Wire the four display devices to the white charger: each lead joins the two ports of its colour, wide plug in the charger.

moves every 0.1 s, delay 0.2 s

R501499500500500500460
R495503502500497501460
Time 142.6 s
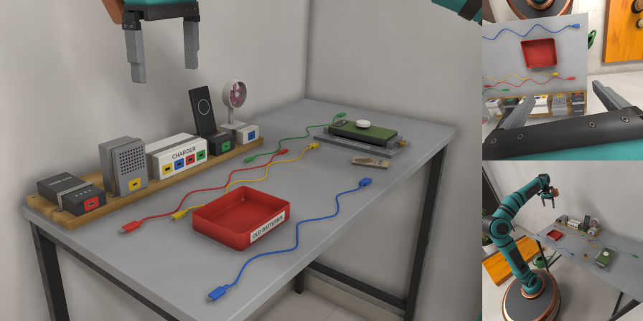C523 R472538420500600500447500415110

R486508505501493502460
R479519507502485504460
R477530507503477506460
R478540506503470508500
R480546506503466510500
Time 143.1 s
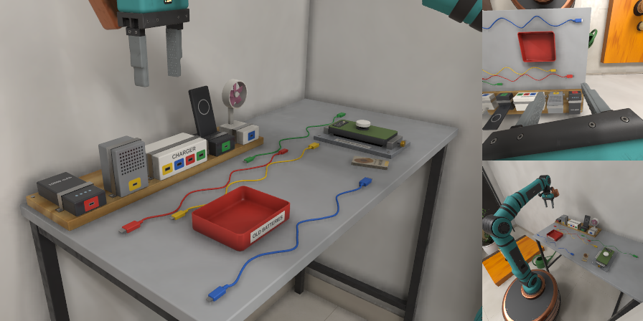C523 R466543422497600501459500409055

R481550505502464511500
R482551505501463512500
R484552503500463512500
R485552502499463512500
R486553501498463511500
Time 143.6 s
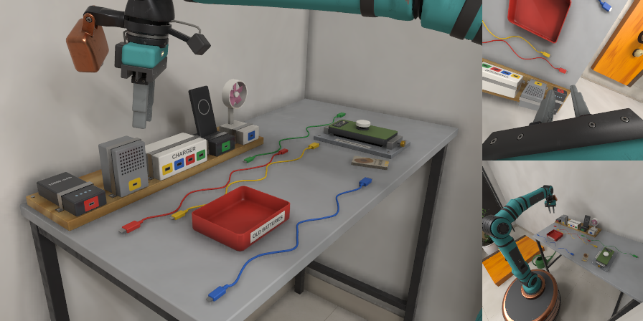C523 R458563424482598498508500400030

R487553501496463511500
R488551501495464510500
R489548500495465510500
R491544500495469508500
R493539499495473507500
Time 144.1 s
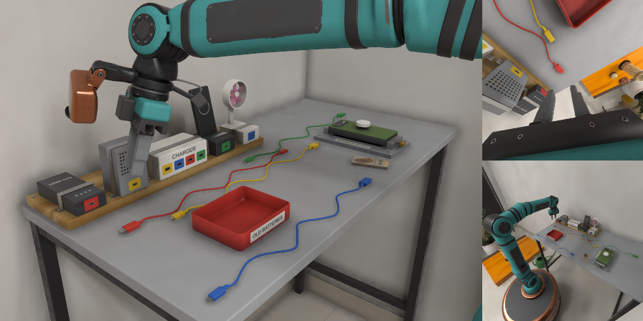C523 R453584425473595482555499417030

R496534499496479505500
R498530499497486503500
R499522499498492502500
hold
hold
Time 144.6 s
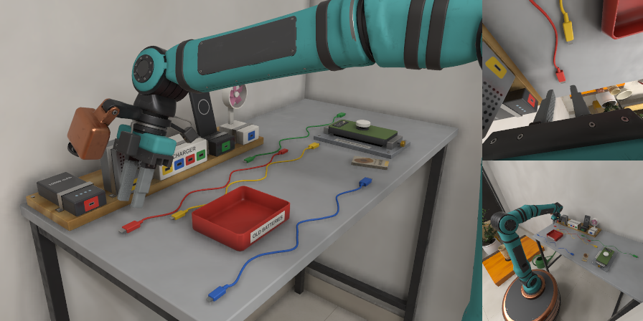C523 R450598424474591469576500435030

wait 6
R501498499
hold
hold
R501498499
hold
hold
hold
R501510500
R500520500501500499500
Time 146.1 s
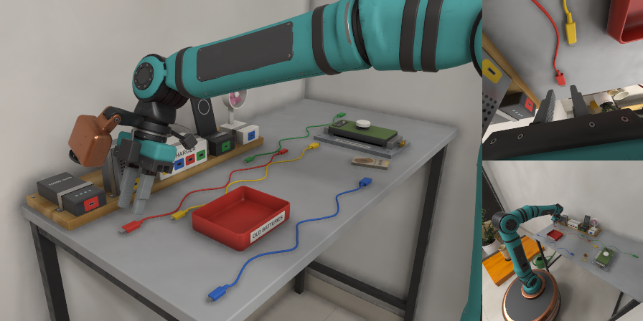C523 R450599424474591468577500436030

R500525500
R500523500
R501514499
R501507500
hold
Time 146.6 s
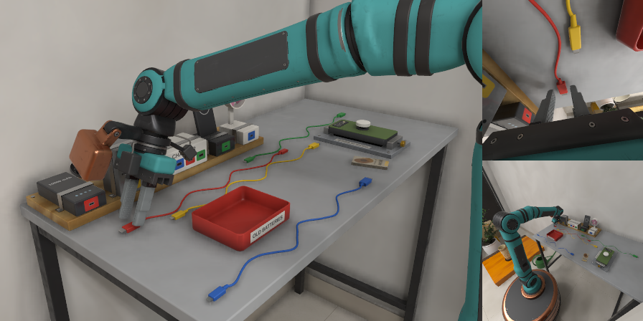C523 R450607424475592469577500436030

R501500500500500500470
hold
hold
hold
hold
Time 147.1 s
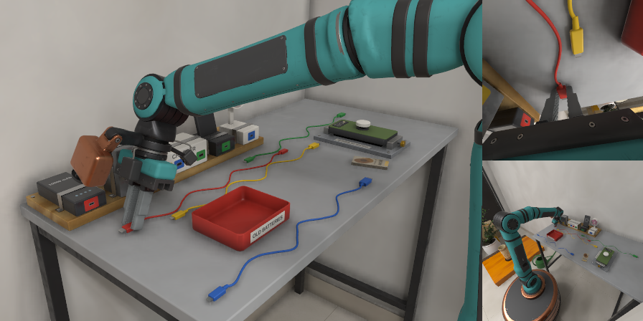C523 R450608424475592469577500436016

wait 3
R502489501500502500500
R504479503500505500500
R508471510500513500500
R513469518500522500500
R518472527500530500500
R522476533501534500500
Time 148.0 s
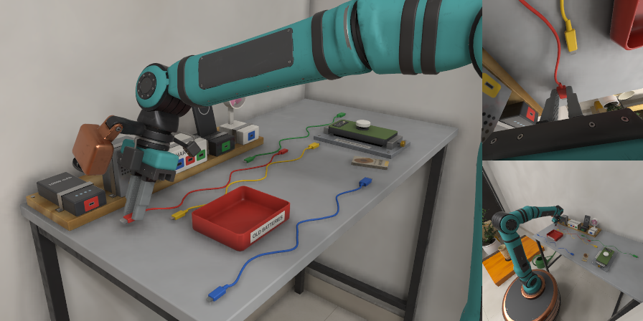C523 R452601427471592472569499428016

R525481536501536500500
R527484539501537500500
R528487540501538500500
R529489541501538500500
R529491542501538500500
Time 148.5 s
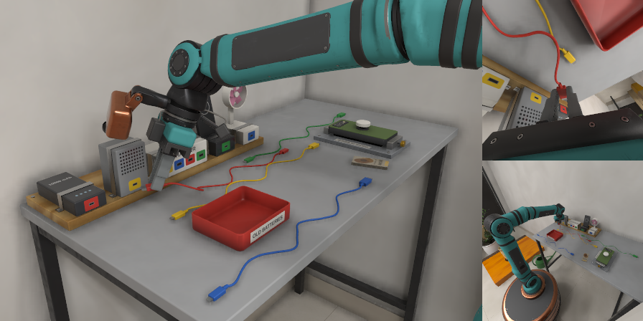C523 R461593441462592489527499404016

R529492543501538500500
R529495544501538500500
R528497543501538499500
R526500542501537499500
R522503540501534499500
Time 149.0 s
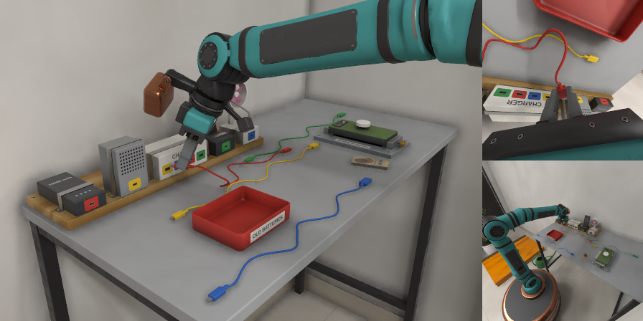C523 R473591459461592509474499403016

R517507537501530500500
R511512533501524500500
R504516525501516500500
R498518518501509499500
R496514511
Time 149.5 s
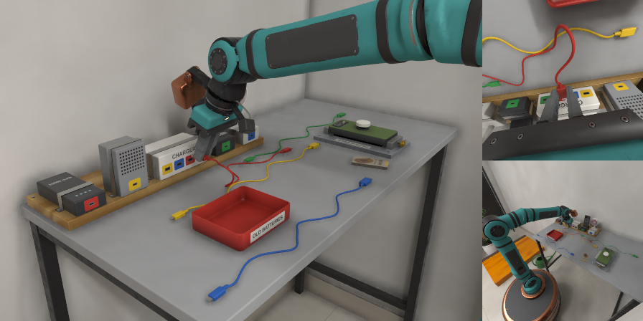C523 R479594472468592523441500420016

hold
hold
hold
hold
hold
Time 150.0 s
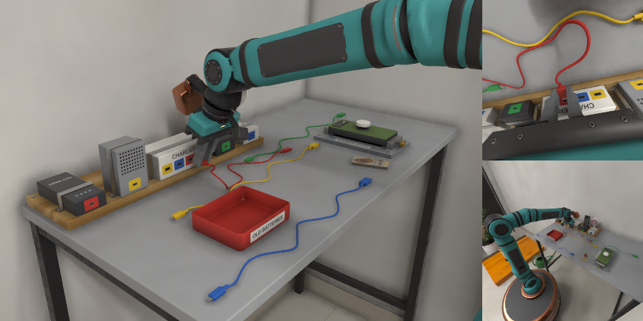C523 R478598476470592525436501423016

hold
R499500500
R498501501
R496501502
R496500503
R496499503
R496499503
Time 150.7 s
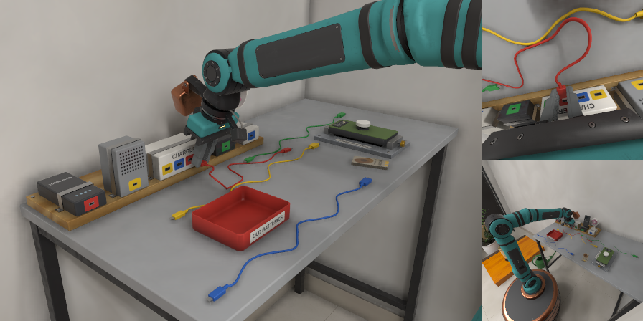C523 R477599477470592525436501423016

R496499503
R494500504
R493499505
R493500506
R494500505
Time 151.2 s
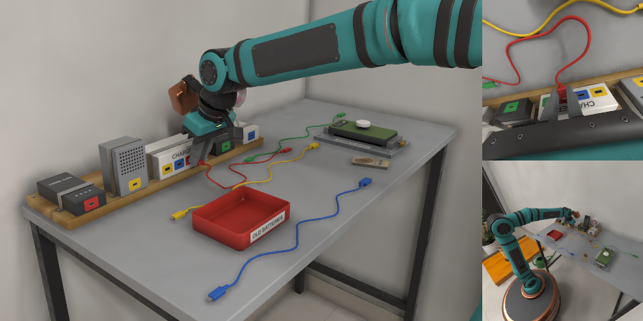C523 R475598478470592525436501423016

hold
hold
R500500500
R502500498
R503500497
hold
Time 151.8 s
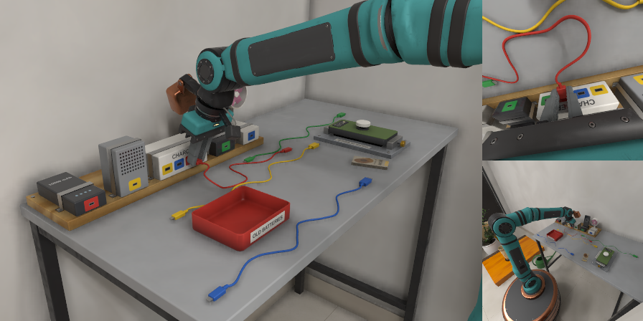C523 R474599479471592525436501423016

hold
hold
R502499498499500500510
R502498498499500500507
R501498499
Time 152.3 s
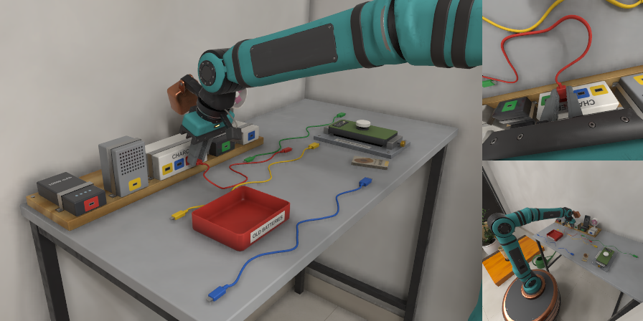C523 R474599479469592526436501423016

hold
hold
hold
hold
hold
